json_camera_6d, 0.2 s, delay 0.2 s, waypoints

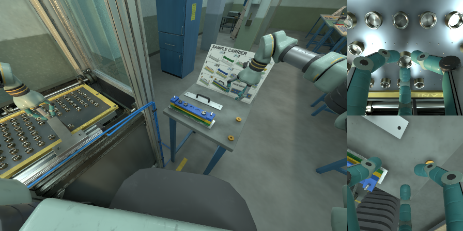R 331 -111 609, -11 61 78, 79 53 -30, 48, tips 0 -47 147, 21 12 147, -21 13 146. L -644 5 600, 1 68 73, 12 -73 67, 20, tips 0 18 146, 15 -9 146, -15 -9 146. Base. Head 8 47. Camera 532, 0 -68 -73
{"right": {"position": [0.331, -0.111, 0.609], "rotation": [0.600, -0.584, 0.546, 0.792, 0.532, -0.301], "gripper": 0.048, "thumb": [0.000, -0.047, 0.147], "index": [0.021, 0.012, 0.147], "middle": [-0.021, 0.013, 0.146]}, "left": {"position": [-0.644, 0.005, 0.600], "rotation": [-0.993, -0.082, 0.083, 0.117, -0.729, 0.675], "gripper": 0.020, "thumb": [0.000, 0.018, 0.146], "index": [0.015, -0.009, 0.146], "middle": [-0.015, -0.009, 0.146]}, "base": [0.000, 0.000, 0.000], "head": [0.140, 0.821]}

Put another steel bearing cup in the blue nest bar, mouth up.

{"right": {"position": [0.332, -0.111, 0.610], "rotation": [0.599, -0.584, 0.547, 0.791, 0.535, -0.295], "gripper": 0.048, "thumb": [0.000, -0.047, 0.147], "index": [0.021, 0.013, 0.146], "middle": [-0.021, 0.013, 0.146]}, "left": {"position": [-0.534, -0.064, 0.640], "rotation": [-0.993, -0.083, 0.082, 0.117, -0.730, 0.674], "gripper": 0.005, "thumb": [0.000, 0.013, 0.144], "index": [0.009, -0.005, 0.144], "middle": [-0.009, -0.005, 0.143]}, "base": [0.001, 0.000, 0.000], "head": [0.138, 0.821]}
